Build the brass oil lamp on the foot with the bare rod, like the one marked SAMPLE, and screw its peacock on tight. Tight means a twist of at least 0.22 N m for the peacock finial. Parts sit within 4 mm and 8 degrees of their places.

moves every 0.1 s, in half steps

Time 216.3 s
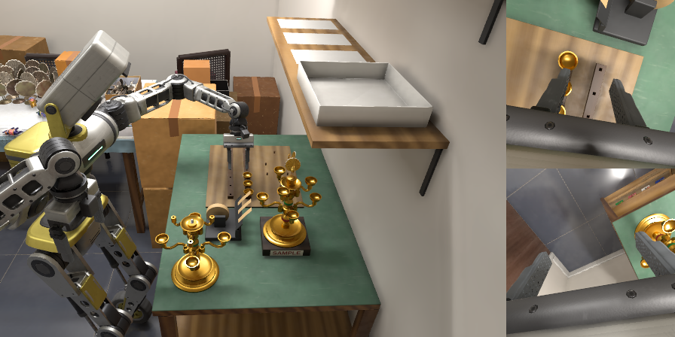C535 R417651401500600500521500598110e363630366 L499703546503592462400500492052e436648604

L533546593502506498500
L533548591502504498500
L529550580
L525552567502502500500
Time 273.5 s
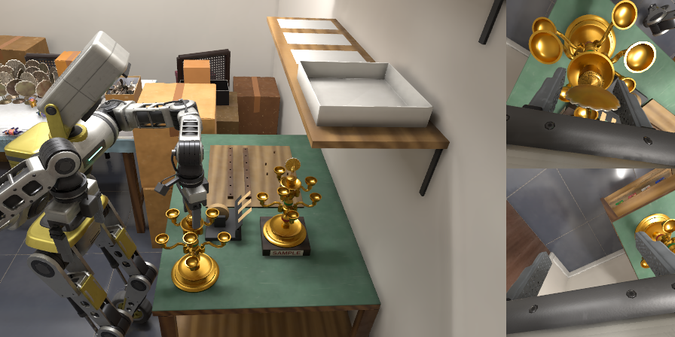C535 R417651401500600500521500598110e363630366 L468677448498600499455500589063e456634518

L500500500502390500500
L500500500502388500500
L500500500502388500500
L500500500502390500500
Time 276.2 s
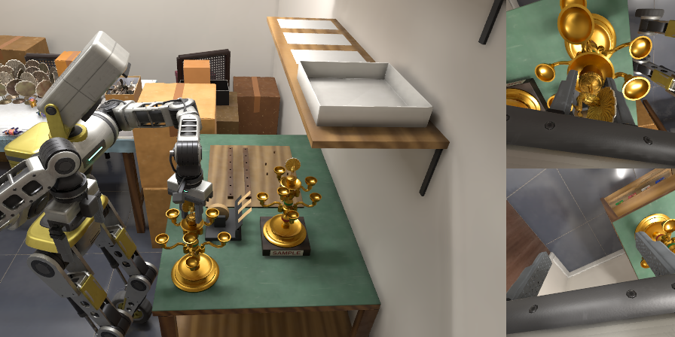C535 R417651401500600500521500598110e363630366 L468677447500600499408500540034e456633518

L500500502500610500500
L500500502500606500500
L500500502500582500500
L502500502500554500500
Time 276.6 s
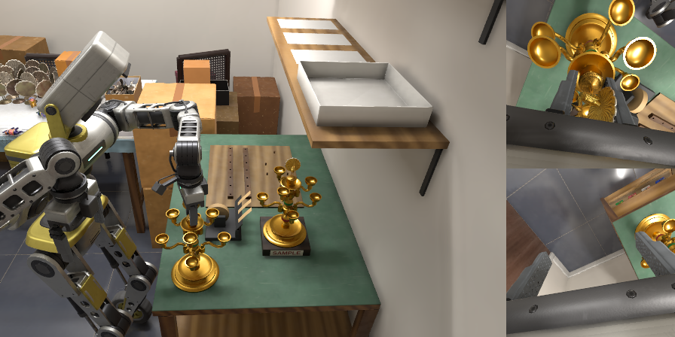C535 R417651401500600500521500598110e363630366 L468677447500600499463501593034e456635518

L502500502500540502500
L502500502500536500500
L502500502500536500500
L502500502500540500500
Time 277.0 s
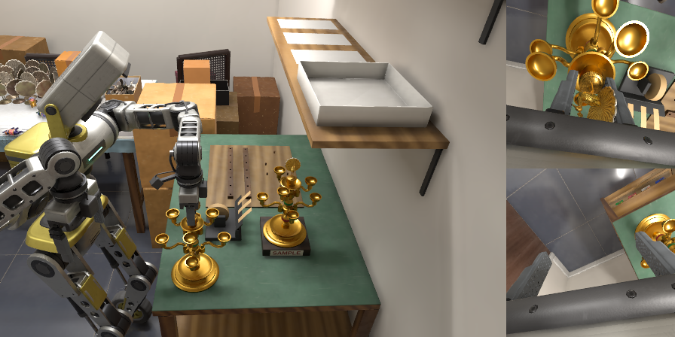C535 R417651401500600500521500598110e363630366 L468677447500600499497501600034e456635518

L502500502500566500500
L502500502500594500500
L502500502500608500500
L502500500500610500500
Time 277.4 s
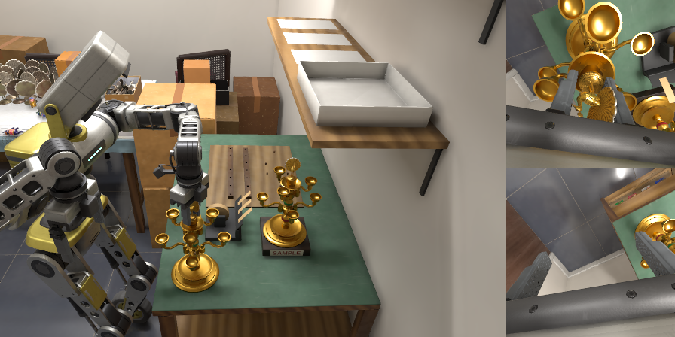C535 R417651401500600500521500598110e363630366 L468677447499600499547501588034e456637517

L502500500500610498500
L502500500498604498500
L502500500500566500500
L502500500500524500500
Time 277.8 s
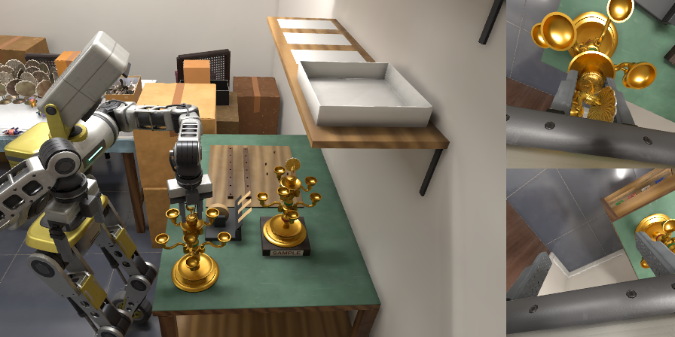C535 R417651401500600500521500598110e363630366 L468677447499600499596501529034e457638517

hold
hold
L502500500500498500529
hold
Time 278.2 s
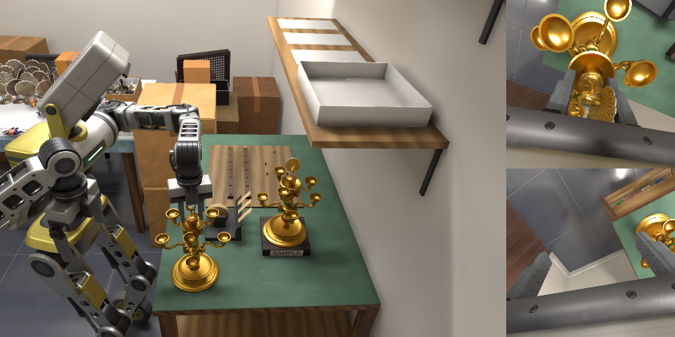C535 R417651401500600500521500598110e363630366 L468677447499600499596501528039e457638517

hold
L500500500
L500500500500474500500
L500500500500430500500
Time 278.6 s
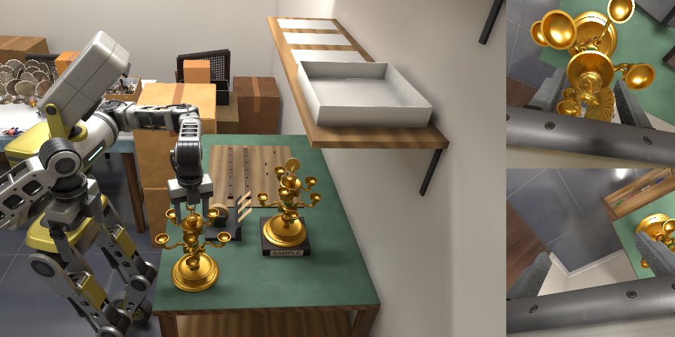C535 R417651401500600500521500598110e363630366 L469677448499600499591501541063e457637517

L500498500500398500500
L500498500500386500500
L500498500500384500500
L500500500500384500500
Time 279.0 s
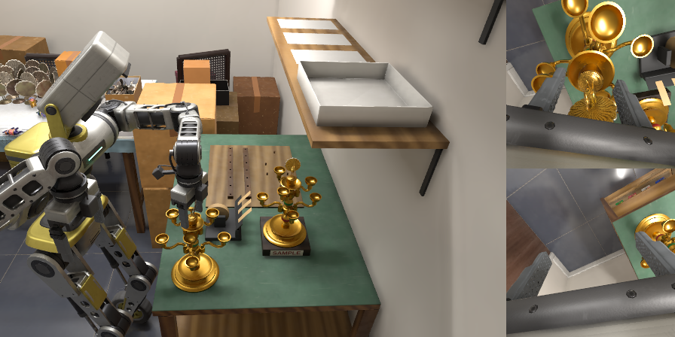C535 R417651401500600500521500598110e363630366 L469677448500600499530501595063e456636518

L500500500500386500500
L500500500500386500500e496484499
L500500500500384500500
L500500500500384500500
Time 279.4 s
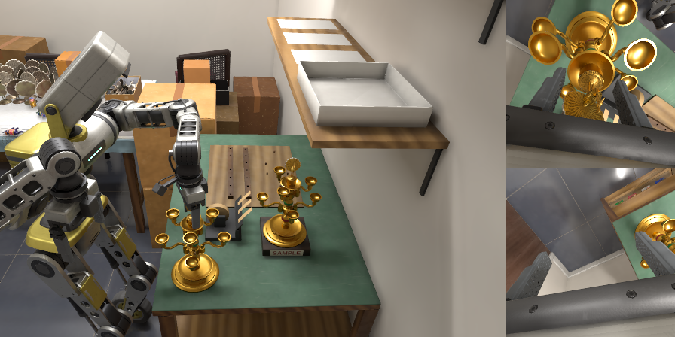C535 R417651401500600500521500598110e363630366 L468677448501600500448500586063e456633518

L500500500500386500500
L500500500500386500500
L500500500500384498500
L500500500500384498500
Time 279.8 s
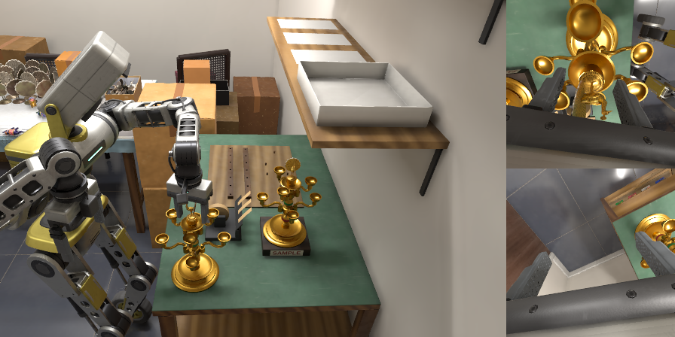C535 R417651401500600500521500598110e363630366 L469677448501600501402501517063e455632517

L500500500498384500500
L500500500498386500500
L500500500500386500500
L498500500500384500500
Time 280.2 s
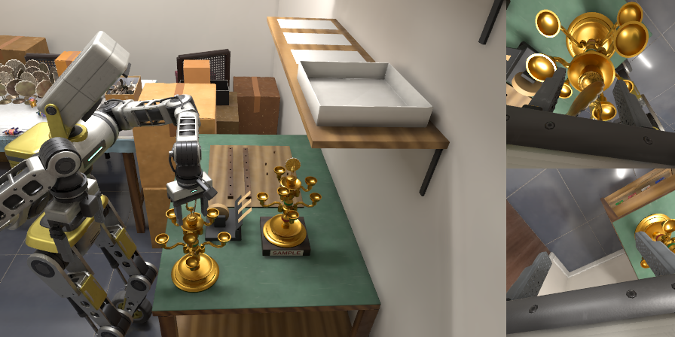C535 R417651401500600500521500598110e363630366 L469677448500600501422501437063e454630517

L500500500500384500500
L500500500500386500500
L500500500500386500500
L500500500500384500500
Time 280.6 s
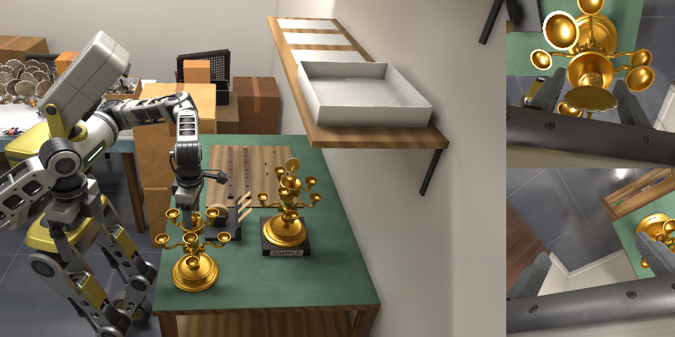C535 R417651401500600500521500598110e363630366 L468677448500600501496501400063e453628517

L500500500500384500500
L500500500500384500500
L498500500500386500500
L500500500500386500500
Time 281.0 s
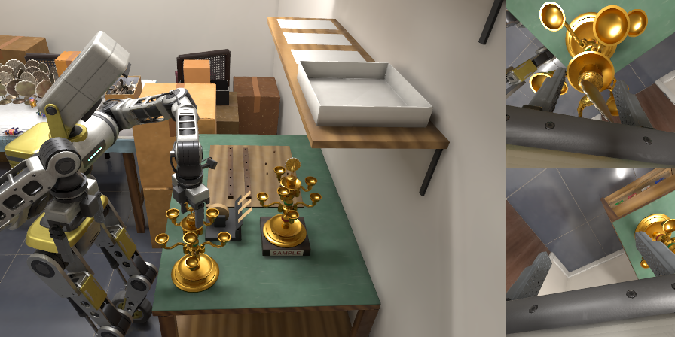C535 R417651401500600500521500598110e363630366 L468677448499600500573501431063e452625517

L500500500500384500500
L500500500500384500500e490476500
L500500500500410500500
L500498500500456500500
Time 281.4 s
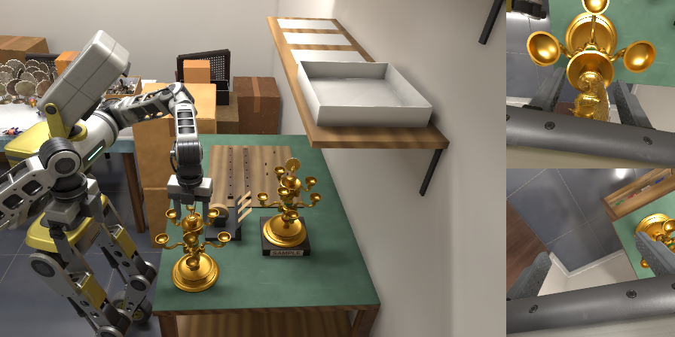C535 R417651401500600500521500598110e363630366 L468677448499600500600501496063e451621518

L500500500500488500460
L500500500500500500460
L500500500500502500460
L502500500500500498466
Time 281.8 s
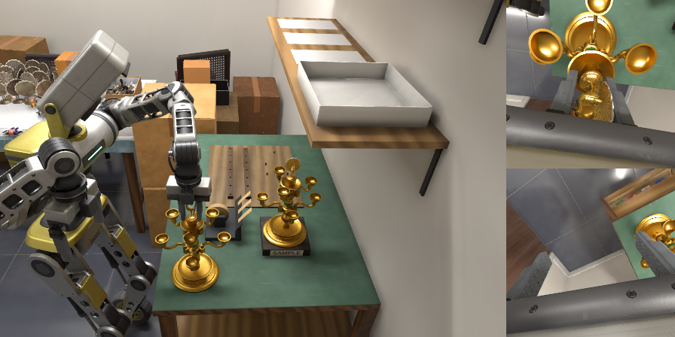C535 R417651401500600500521500598110e363630366 L468677447501600500600499497033e450620518

hold
L502500500
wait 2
L502500500499548504500
L502500500499596504500
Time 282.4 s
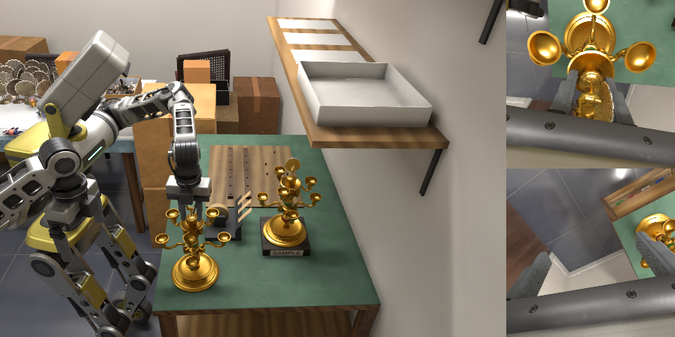C535 R417651401500600500521500598110e363630366 L468677447501600499599499485033e451621518

L502500500499616504500
L502500500499616504500
L502500498499616504500
L502500498499618504500
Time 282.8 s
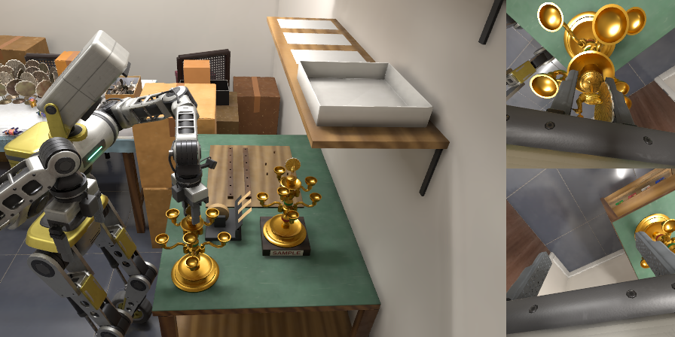C535 R417651401500600500521500598110e363630366 L468677448500600499563499422033e453624519

L500500498499618504500
L500500498499616504500
L500500498499616504500
L500500498499618504500
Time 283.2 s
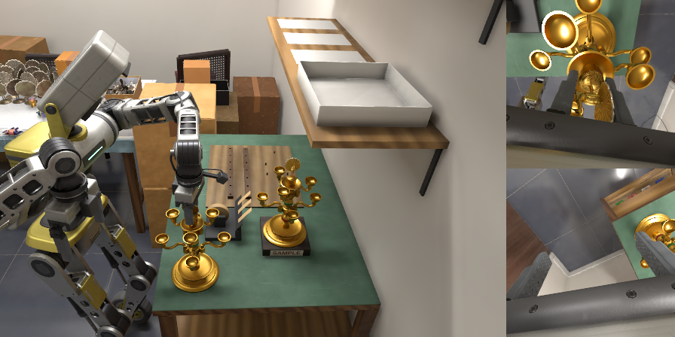C535 R417651401500600500521500598110e363630366 L468677448499600499473499404033e454628519

L500500498499618504500
L500500498499618504500
L498500498497618504500
L498500498497618504500
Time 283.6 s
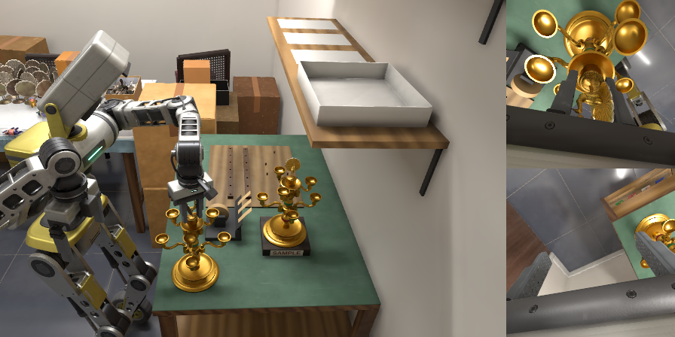C535 R417651401500600500521500598110e363630366 L468677448498600500409498458033e455631518

L498500498497616504500
L498500498497616504500
L498500500497616504500
L498500500497616504500
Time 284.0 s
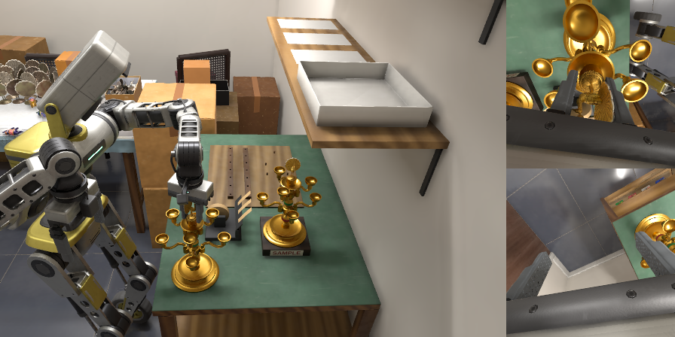C535 R417651401500600500521500598110e363630366 L469677448499600501405498532033e455633517

L498500500499616504500
L498500502499616504500
L500500502500616502500
L500500502498616502500
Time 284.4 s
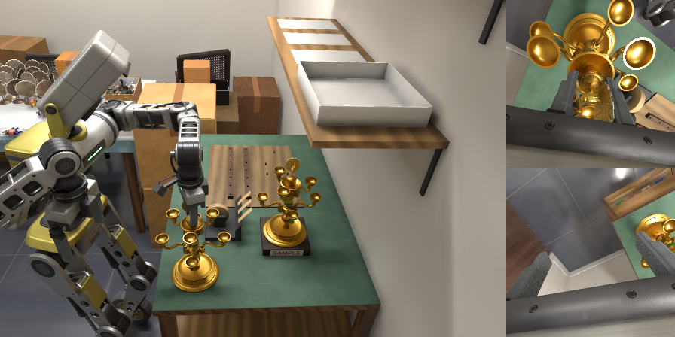C535 R417651401500600500521500598110e363630366 L468677447498600501462498592033e456635517

L500500502498614502500
L502500502498614502500
L502500500498616502500
L502500500496616501500
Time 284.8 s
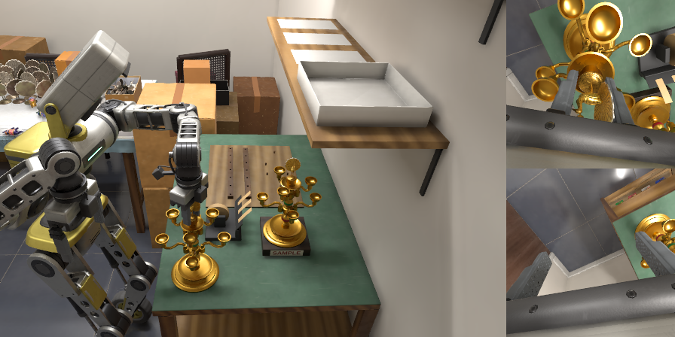C535 R417651401500600500521500598110e363630366 L468678447500600502544498590033e456636516

L502500500495616503500
L502500500495608503500
L502500500495568503500
hold
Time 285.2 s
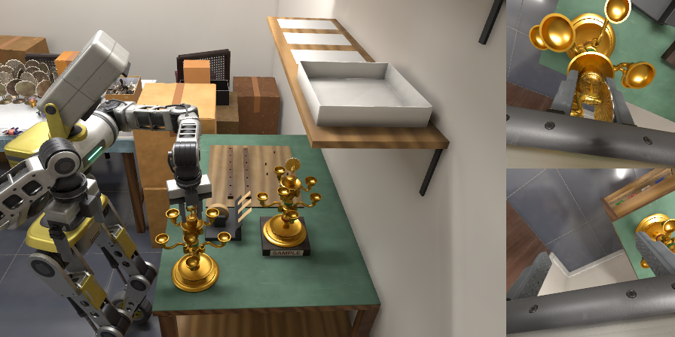C535 R417651401500600500521500598110e363630366 L468678448501600501595499531033e456637517

L502500498497504504500
hold
hold
L500500500500500500500
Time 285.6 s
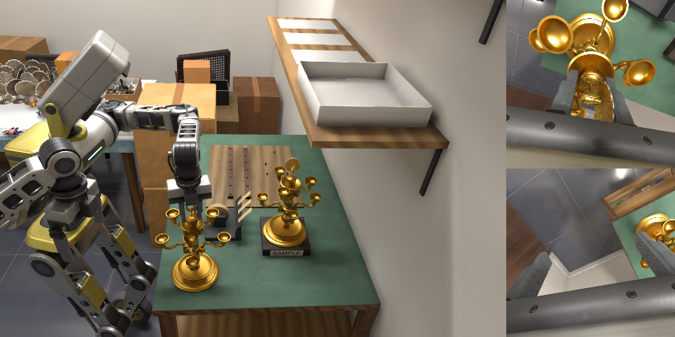C535 R417651401500600500521500598110e363630366 L468678448501600501597499526033e456637517

hold
hold
hold
L502500500500500500530
hold
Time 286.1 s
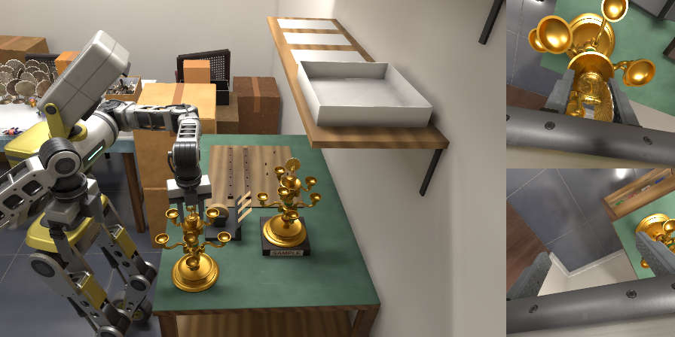C535 R417651401500600500521500598110e363630366 L468678448501600501597498526057e456637517

hold
hold
L498500500500496502500
L498500498497460504500
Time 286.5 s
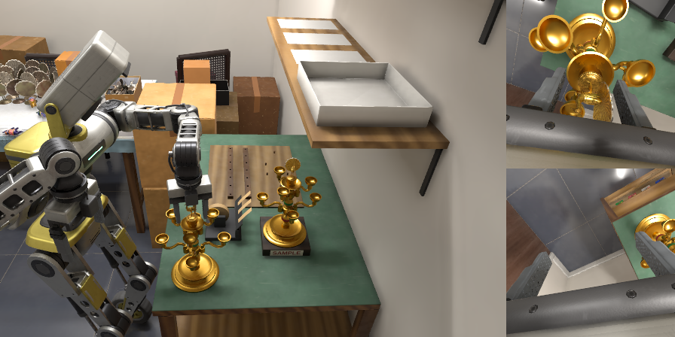C535 R417651401500600500521500598110e363630366 L468678448500600501595499530063e456637517

L500500500497414504500
L502500500500390502500
L500500500502384502500
L498500500502384502500
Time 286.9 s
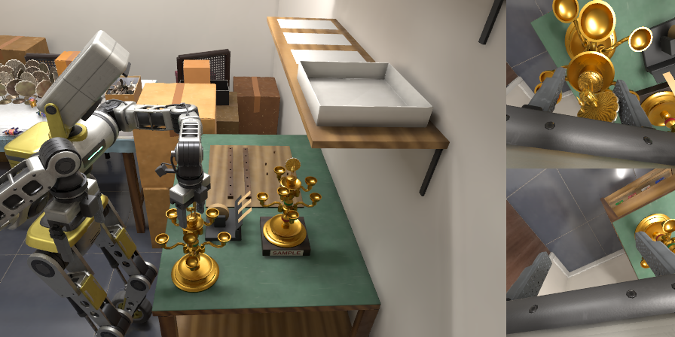C535 R417651401500600500521500598110e363630366 L468678448498600500545501589063e456637517

L498500500502384502500
L500500500502384502500
L500500500504384501500
L500500500504384501500
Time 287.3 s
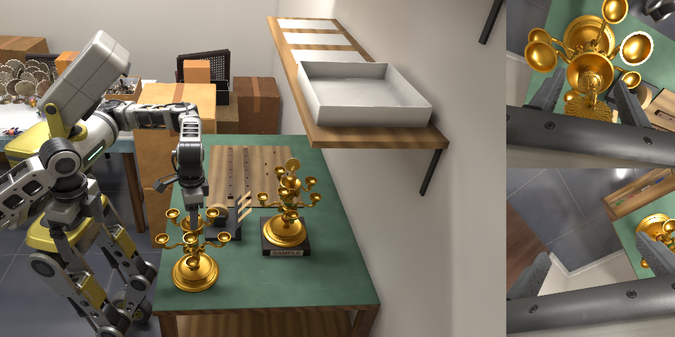C535 R417651401500600500521500598110e363630366 L468678448497600500462499592063e456636517

L500500500502384502500
L500500500500384502500
L500500500502384500500
L500500500502384500500
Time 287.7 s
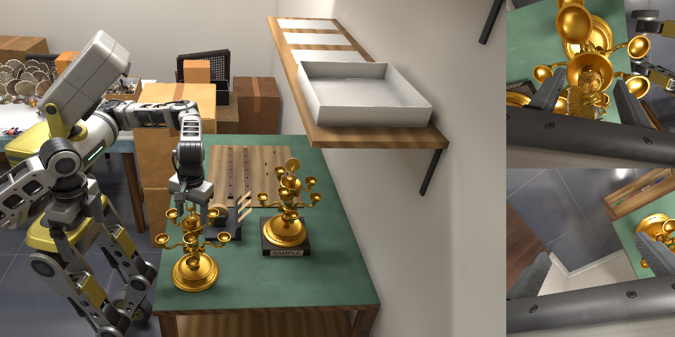C535 R417651401500600500521500598110e363630366 L468678448497600498405497531063e456634518

L500500498502384502500
L502500500502384502500
L500500500502384502500
L500500500502384502500
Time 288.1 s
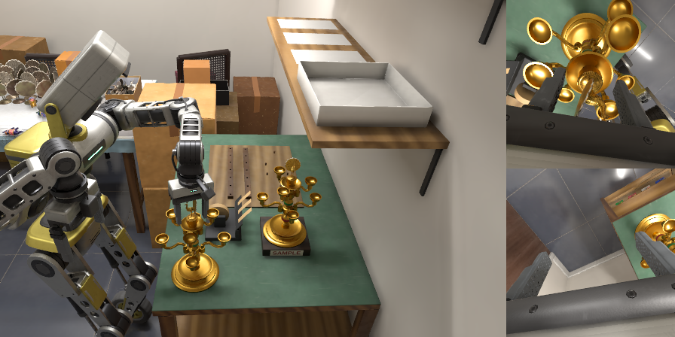C535 R417651401500600500521500598110e363630366 L468678447497600497414496449063e456633519

L500500500502384500500
L500500500502384500500
L500498500502384502500
L502500500502384502500
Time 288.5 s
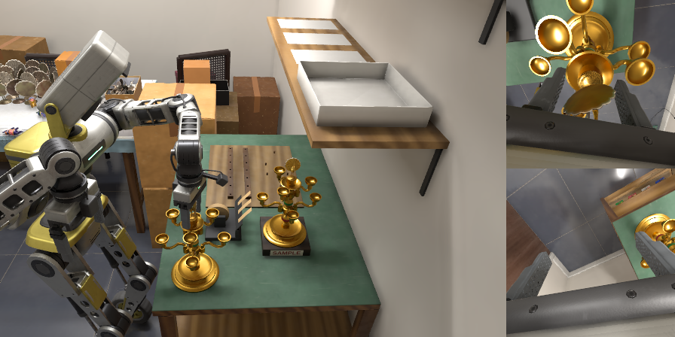C535 R417651401500600500521500598110e363630366 L468678447499600497473497404063e455630520

L500500500502384502500
L500500500502384502500
L500500500504384503500
L500500500504384503500e489480494
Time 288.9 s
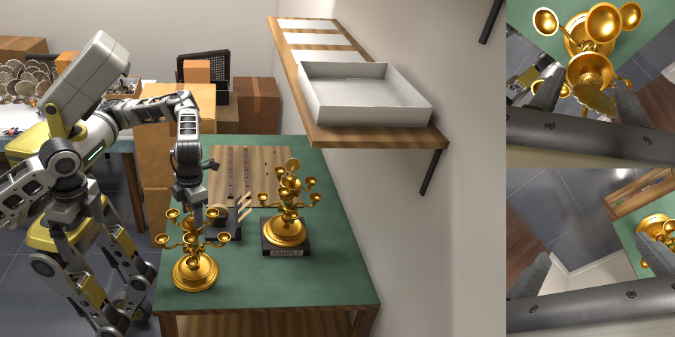C535 R417651401500600500521500598110e363630366 L469678448500600498555498417063e454627519

L500500500502384502500
L500498500502384500500
L500500500502388500500
L500500500502424500500
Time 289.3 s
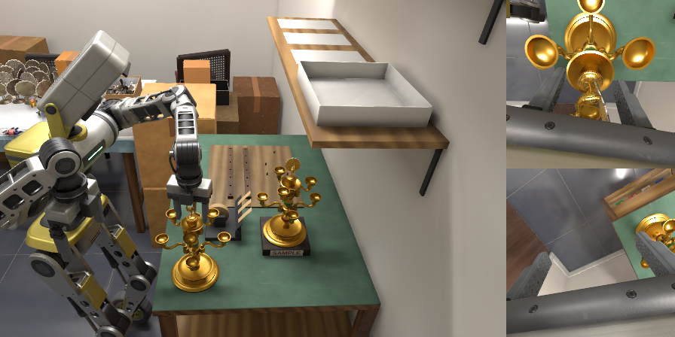C535 R417651401500600500521500598110e363630366 L468678447500600500600500493063e452623518

L500500502500468502460
L500500500500494500460
L500500500500500500460
L502500500500500500490
L502500500500500500490
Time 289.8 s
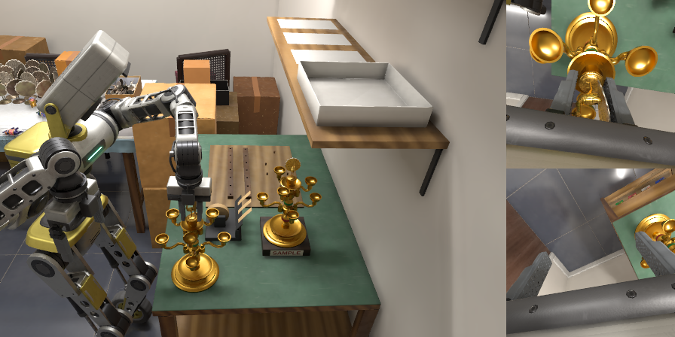C535 R417651401500600500521500598110e363630366 L468678448499600500600501500034e452623518

L502500500500500500490
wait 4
L502500500500546500500
L502500500500594500500
L502500500500612500500
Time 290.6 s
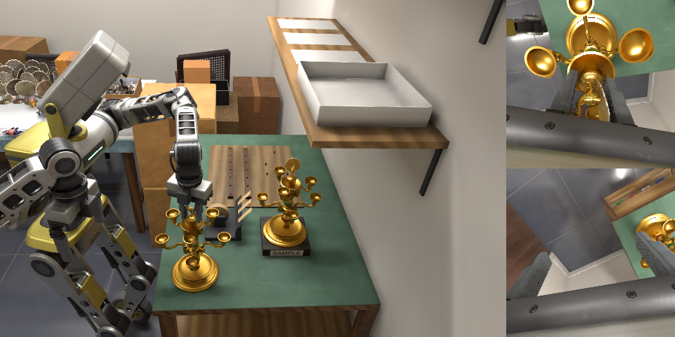C535 R417651401500600500521500598110e363630366 L468678448499600500595501468034e452624518

L502500498500612500500
L502500498500612500500
L502500498500612500500
L500500498500614500500
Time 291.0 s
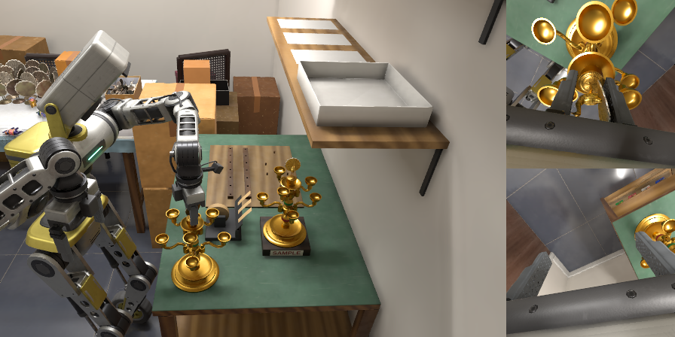C535 R417651401500600500521500598110e363630366 L468678448500600501530501405034e454627518

L500500498500614500500
L500500498500614500500
L500500498500612500500
L500500498500612500500
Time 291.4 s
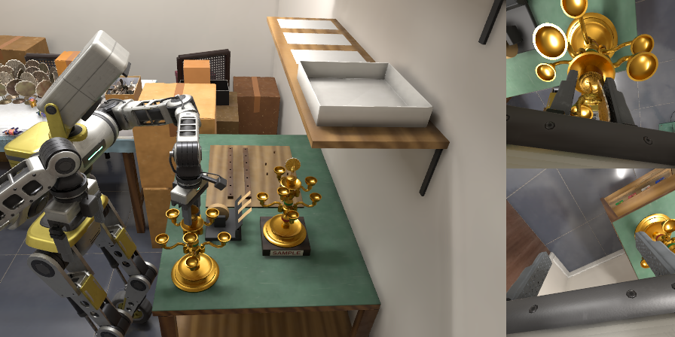C535 R417651401500600500521500598110e363630366 L469678448500600501450501414034e455630518

L500500500500614500500
L500500500500614500500
L498500500500612500500
L498500500500612500500
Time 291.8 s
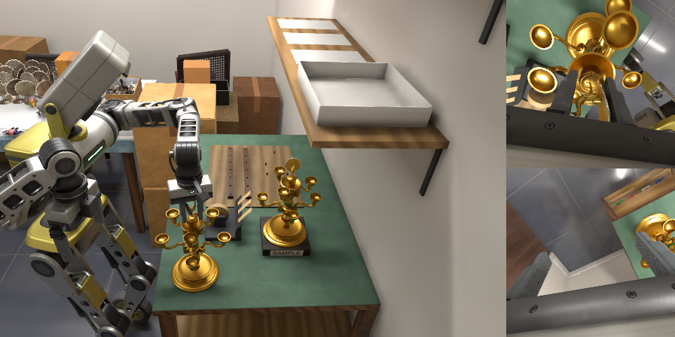C535 R417651401500600500521500598110e363630366 L469678448501600500402501479034e455632518

L498500500500614500500
L500500500500614500500
L500500502500614500500
L500500502502612500500
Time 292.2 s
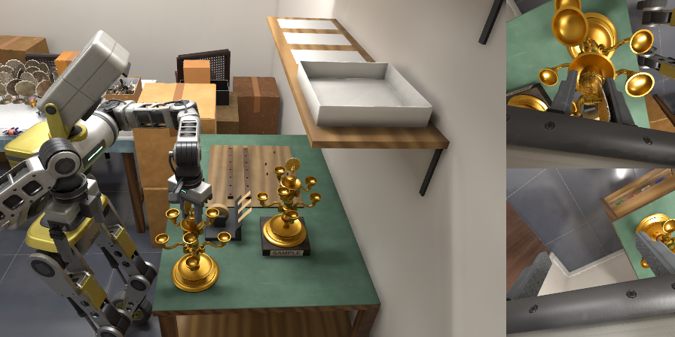C535 R417651401500600500521500598110e363630366 L469678447501600500419501559034e456634518

L500500502502612500500
L500500502500614500500
L500500502500614500500
L500500502500612500500
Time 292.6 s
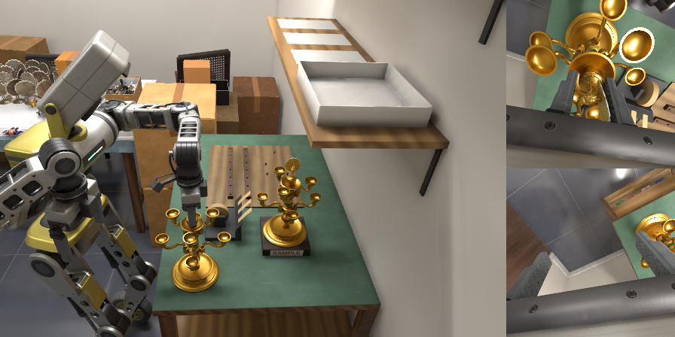C535 R417651401500600500521500598110e363630366 L468678447500600499490501599034e456636518

L502500502500612500500
L502500502500612500500
L502500502500612500500
L502500502500614498500
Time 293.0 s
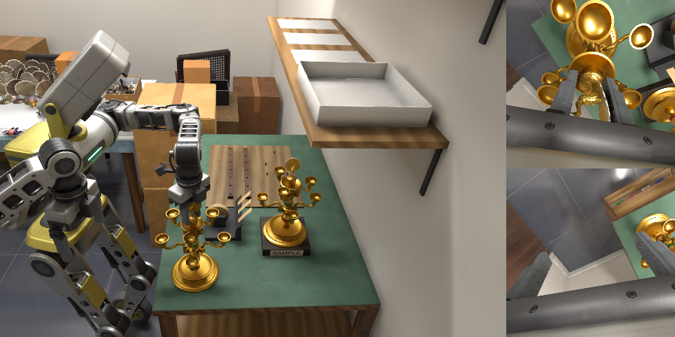C535 R417651401500600500521500598110e363630366 L468678447500600499567501575034e457637518

L502500500500606498500
L502500500500566498500
L502500500500524498500
hold
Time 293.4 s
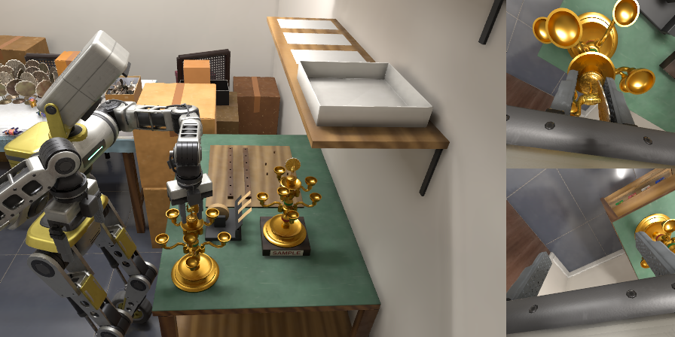C535 R417651401500600500521500598110e363630366 L468678447499600499591501542034e457638517

hold
L502500500500500498529
hold
hold
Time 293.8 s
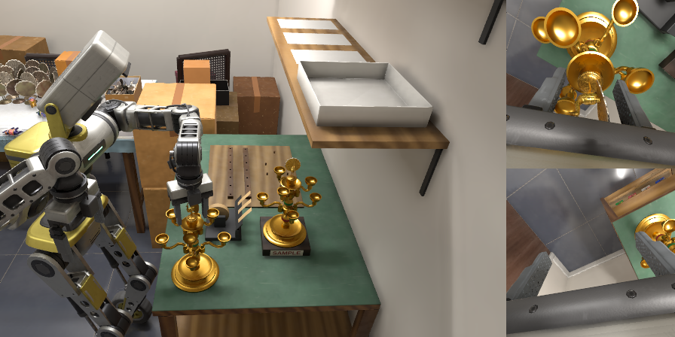C535 R417651401500600500521500598110e363630366 L468678448500600499591500542063e457638518

L500500500
L500500500500492500500
L500500500500452500500
L500500500500410500500
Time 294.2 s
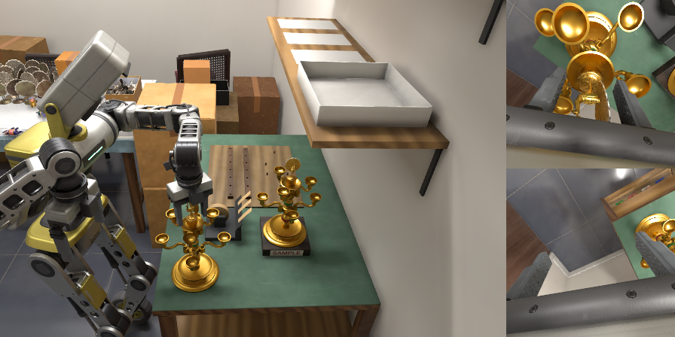C535 R417651401500600500521500598110e363630366 L468678448500600499578500563063e457638518

L500500500500388500500
L500500500498384500500
L500500500498384500500
L500500500500384500500
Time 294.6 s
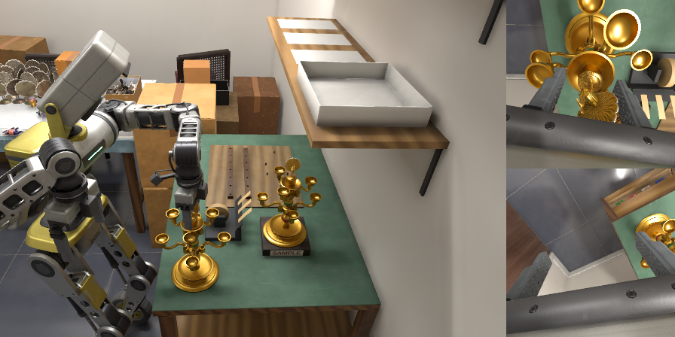C535 R417651401500600500521500598110e363630366 L469678448501600499504501600063e457636518

L500500500500384500500
L500500500498384500500
L500500500498384500500
L500500500500384500500
